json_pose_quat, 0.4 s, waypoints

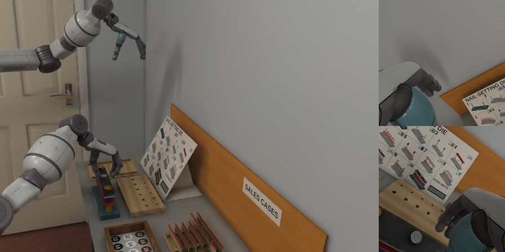R 577 -233 170, 0 -2 -100, 99 -12 0, 36, tips 22 30 153, 34 86 155, 9 86 155. L 800 131 587, 0 0 -100, -100 0 0, 119, tips 22 14 152, 30 -130 154, 6 -130 154. Base. Camera 236 -1608 888, 44 83 -34, 89 -45 5
{"right": {"position": [0.577, -0.233, 0.170], "rotation": [0.007, 0.747, 0.664, -0.007], "gripper": 0.036, "thumb": [0.022, 0.030, 0.153], "index": [0.034, 0.086, 0.155], "middle": [0.009, 0.086, 0.155]}, "left": {"position": [0.800, 0.131, 0.587], "rotation": [0.000, -0.706, 0.708, -0.001], "gripper": 0.119, "thumb": [0.022, 0.014, 0.152], "index": [0.030, -0.130, 0.154], "middle": [0.006, -0.130, 0.154]}, "base": [0.000, 0.000, 0.000]}

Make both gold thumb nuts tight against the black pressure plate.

{"right": {"position": [0.580, -0.193, 0.173], "rotation": [0.001, 0.490, 0.872, -0.001], "thumb": [0.022, 0.029, 0.153], "index": [0.034, 0.087, 0.155], "middle": [0.009, 0.087, 0.154]}}
